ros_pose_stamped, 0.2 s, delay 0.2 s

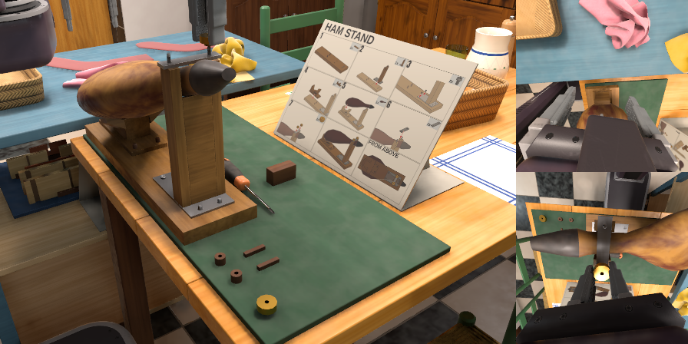R 359 -202 1099, -1 0 -100, -26 97 0, 27. L 325 332 1017, 0 0 -100, 97 -24 0, 94. Base. Camera -22 -930 1310, 47 73 -50, 84 -55 -1
right_pose: {position: {x: 0.3589, y: -0.2023, z: 1.0985}, orientation: {x: 0.131, y: -0.991, z: 0.002, w: 0.005}}
right_gripper: {position: 0.0270}
left_pose: {position: {x: 0.3252, y: 0.3324, z: 1.0167}, orientation: {x: -0.789, y: -0.615, z: 0.002, w: 0.001}}
left_gripper: {position: 0.0937}
base: {forward: 0.0000, left: 0.0000, turn_left: 0.000}

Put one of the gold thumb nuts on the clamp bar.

right_pose: {position: {x: 0.3590, y: -0.2022, z: 1.0889}, orientation: {x: 0.131, y: -0.991, z: 0.002, w: 0.005}}
right_gripper: {position: 0.0000}
left_pose: {position: {x: 0.3251, y: 0.3323, z: 1.0168}, orientation: {x: -0.789, y: -0.615, z: 0.002, w: 0.001}}
